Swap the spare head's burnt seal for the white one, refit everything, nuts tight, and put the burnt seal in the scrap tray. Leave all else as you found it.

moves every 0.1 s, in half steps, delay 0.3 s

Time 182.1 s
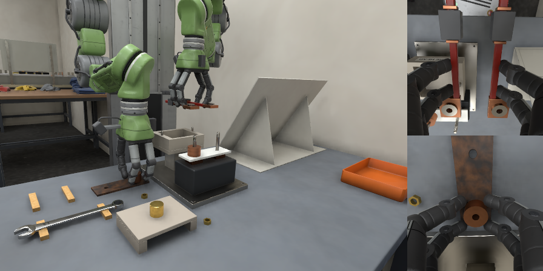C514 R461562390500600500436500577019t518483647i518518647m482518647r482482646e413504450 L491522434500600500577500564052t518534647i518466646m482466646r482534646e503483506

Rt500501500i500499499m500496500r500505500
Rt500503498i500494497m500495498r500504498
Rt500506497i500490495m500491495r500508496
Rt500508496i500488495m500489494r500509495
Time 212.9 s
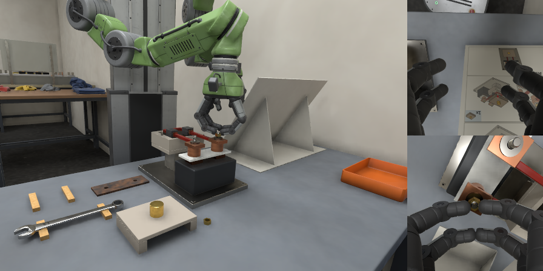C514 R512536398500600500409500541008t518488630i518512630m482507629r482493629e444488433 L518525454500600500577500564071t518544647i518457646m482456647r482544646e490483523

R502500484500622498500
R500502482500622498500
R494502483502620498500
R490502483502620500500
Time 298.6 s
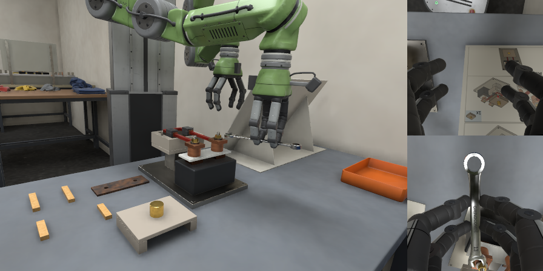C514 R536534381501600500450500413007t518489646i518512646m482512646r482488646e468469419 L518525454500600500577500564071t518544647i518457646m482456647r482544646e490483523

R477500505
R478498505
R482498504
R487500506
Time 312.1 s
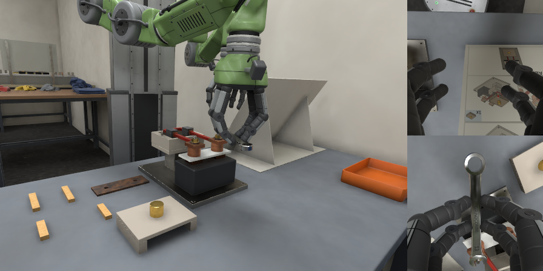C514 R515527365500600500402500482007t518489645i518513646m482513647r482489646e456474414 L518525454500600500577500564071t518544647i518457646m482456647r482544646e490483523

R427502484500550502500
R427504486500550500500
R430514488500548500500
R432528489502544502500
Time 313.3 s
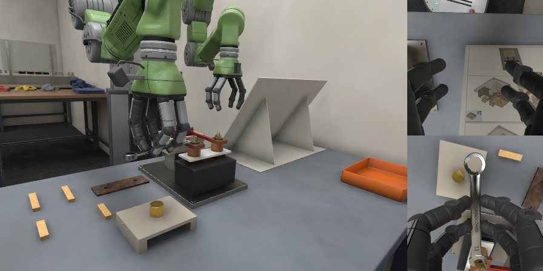C514 R481534358500600500419500559007t518489645i518513646m482513647r482489646e436486419 L518525454500600500577500564071t518544647i518457646m482456647r482544646e490483523

hold
R500498502
R502498502
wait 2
Rt501512495i500481491m500481491
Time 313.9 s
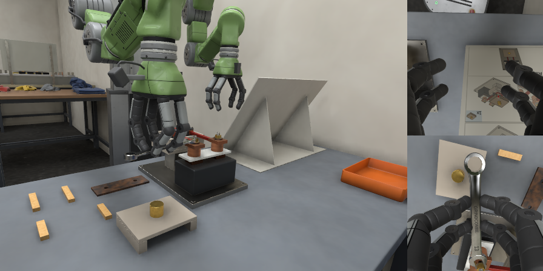C514 R481534358500600500419500559007t518489645i518513646m482513647r482489646e436485419 L518525454500600500577500564071t518544647i518457646m482456647r482544646e490483523

hold
R501500506
R504500514
R507500521
R507500521
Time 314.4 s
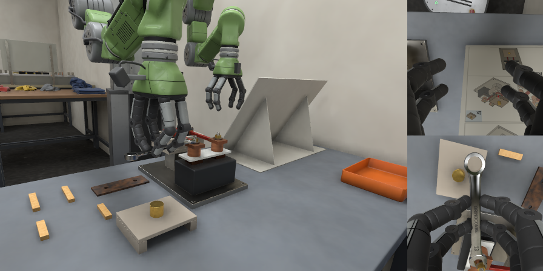C514 R481534358500600500419500559007t519489645i518513646m482513646r482489646e436485419 L518525454500600500577500564071t518544647i518457646m482456647r482544646e490483523

R507500519
R505498520
R504498516
hold
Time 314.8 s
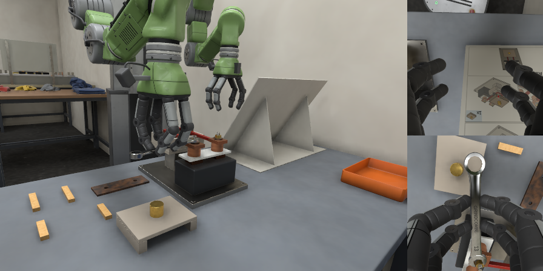C514 R483534361500600500419500559007t519489646i518513646m482513646r482489646e436486421 L518525454500600500577500564071t518544647i518457646m482456647r482544646e490483523

hold
hold
R489498510500514500500
R480498517500530500500
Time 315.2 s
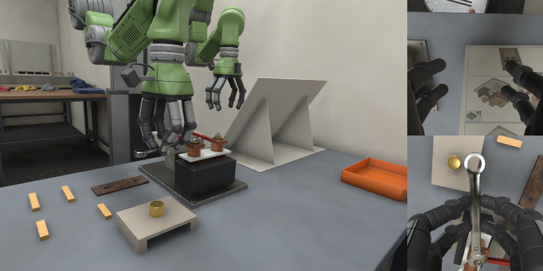C514 R484534363500600500419500559007t519489646i518512646m482512646r482488646e436487422 L518525454500600500577500564071t518544647i518457646m482456647r482544646e490483523

R475498524500538500500
R477498523500540500500
R481500521500534500500
R486500518500526500500
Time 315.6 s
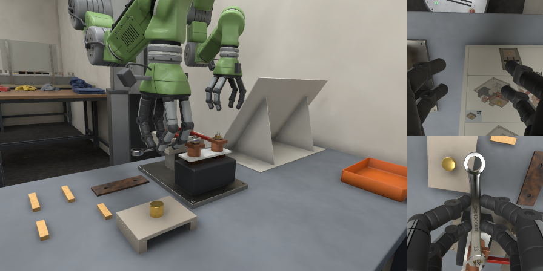C514 R482534365500600500425500566007t519489646i518512646m482512646r482488646e434488424 L518525454500600500577500564071t518544647i518457646m482456647r482544646e490483523

R488500518502522500500
R490498516502520500500
R490498517500520500500
R490498517500520500500
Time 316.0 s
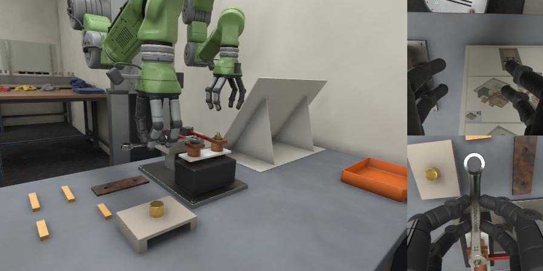C514 R478534369500600499443500582007t519489646i518512646m482512646r482488646e431490428 L518525454500600500577500564071t518544647i518457646m482456647r482544646e490483523

R490500517500522500500
R492500517500520500500
R494500513500512500500
R497498506
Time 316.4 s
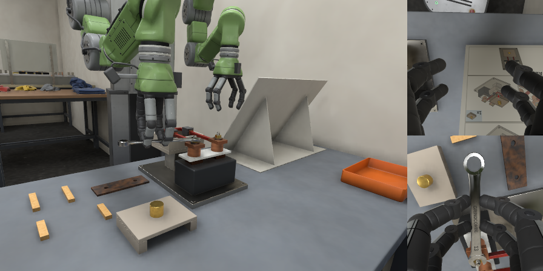C514 R476534372500600500456500590007t519489646i518512646m482512646r482488646e429491430 L518525454500600500577500564071t518544647i518457646m482456647r482544646e490483523

hold
hold
R495498509500510500500
R494498517500518500500
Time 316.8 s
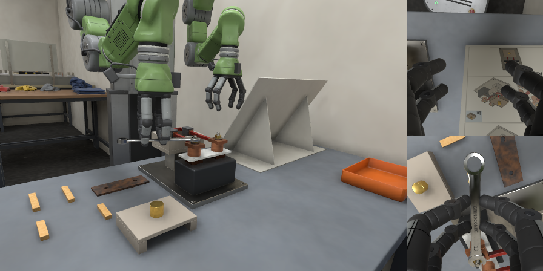C514 R475534374500600500465500594007t519489646i518512646m482512646r482488646e428491432 L518525454500600500577500564071t518544647i518457646m482456647r482544646e490483523

R493500521500522500500
R495500521502522500500
R495500519502522500500
R495498519500520500500
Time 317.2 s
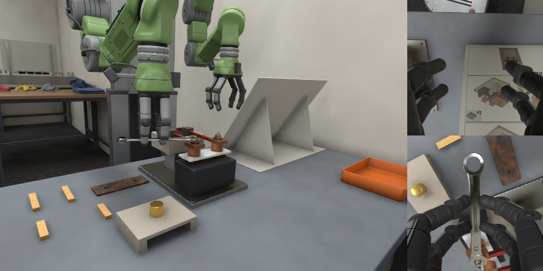C514 R475534375500600500471500596007t519489646i518512646m482512646r482488646e428492433 L518525454500600500577500564071t518544647i518457646m482456647r482544646e490483523

R497498521500520500500
R497500521500520500500t499512494i501483492
R498500514
hold
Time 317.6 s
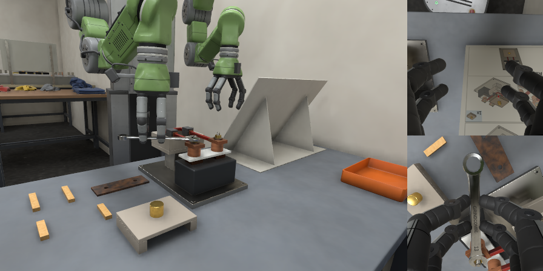C514 R474534378500600500486500599007t519488646i518512646m482512646r482488646e426493435 L518525454500600500577500564071t518544647i518457646m482456647r482544646e490483523

hold
hold
R500500512500510500500
R499500520500518500500
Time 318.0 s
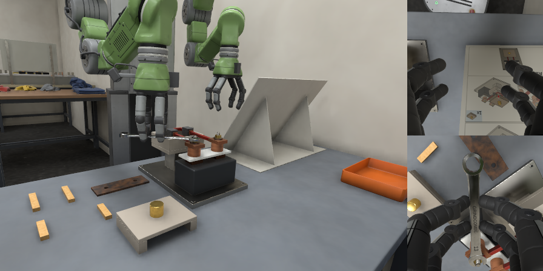C514 R474534380500600500494500600007t518488646i518511645m482512646r482488646e425493436 L518525454500600500577500564071t518544647i518457646m482456647r482544646e490483523

R499500524500522500500t500513494i500484493
R502500526502524500500
R502500526502524500500
R501500524500520500500
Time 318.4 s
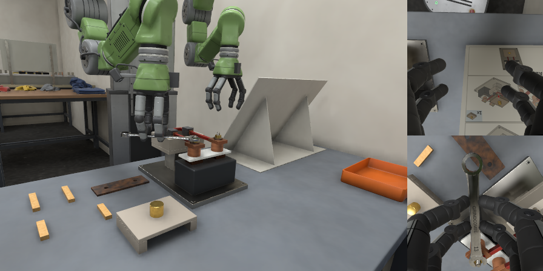C514 R473534382499600499503501600007t518488646i518511645m482512646r482488646e425494437 L518525454500600500577500564071t518544647i518457646m482456647r482544646e490483523

R502500516500512500500
hold
hold
R500498500502494498500i500485494m500483492
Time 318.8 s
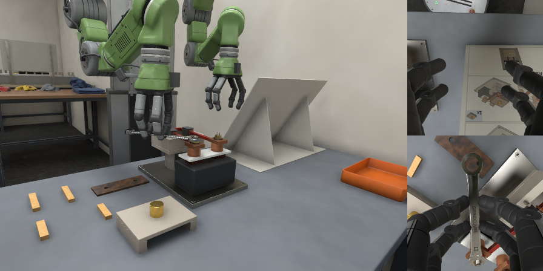C514 R474534386499600499518501598007t518487646i518511645m482511646r482487646e423495439 L518525454500600500577500564071t518544647i518457646m482456647r482544646e490483523

R497498492502488500500
R488498489500486500500
R480498489500488500500
R470494488500492500500
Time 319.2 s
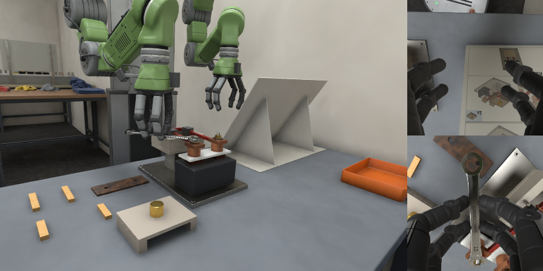C514 R474534385500600500516500599008t518488646i518511646m482512646r482487646e423495439 L518525454500600500577500564071t518544647i518457646m482456647r482544646e490483523

R470486486500490500500
R485466478498478500500
R507448467498462500500
R521454461500452500500
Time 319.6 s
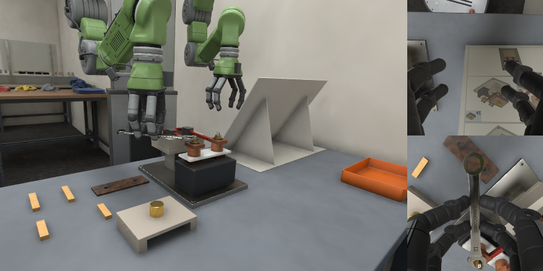C514 R469534383500600501509500600008t518488646i518512646m482512646r482488646e423494439 L518525454500600500577500564071t518544647i518457646m482456647r482544646e490483523

R525472458500450500500
R525488458500450500500
R524496456500448500500
R522498457498448498500
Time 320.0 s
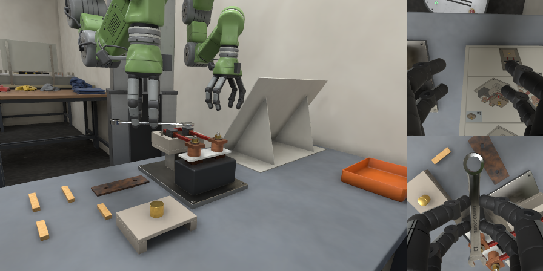C514 R471526376500600500481500598008t518488646i518512646m482512646r482488646e426488434 L518525454500600500577500564071t518544647i518457646m482456647r482544646e490483523

R523502459498448498500
R523514459498448498500
R521528461498450500500
R517538465498458498500
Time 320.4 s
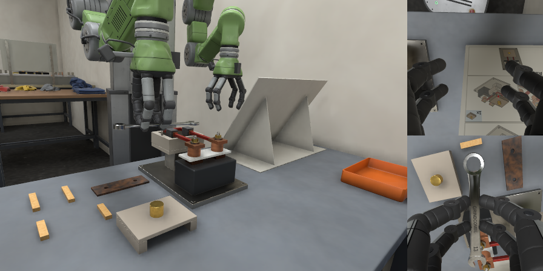C514 R476525367500600500447500585008t518488646i518512646m482512646r482488646e431484426 L518525454500600500577500564071t518544647i518457646m482456647r482544646e490483523

R515538474500468498500
R506524487500482498500i500483492
R502508498
hold
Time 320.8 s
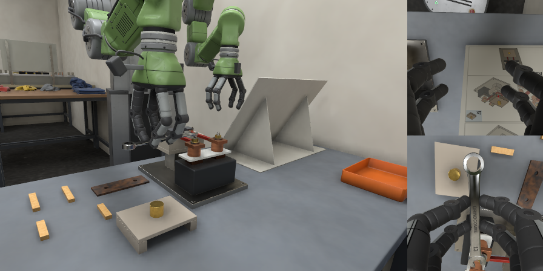C514 R481531359499600500422499563008t518488646i518512646m482512646r482488646e436483420 L518525454500600500577500564071t518544647i518457646m482456647r482544646e490483523

hold
hold
hold
R501504510
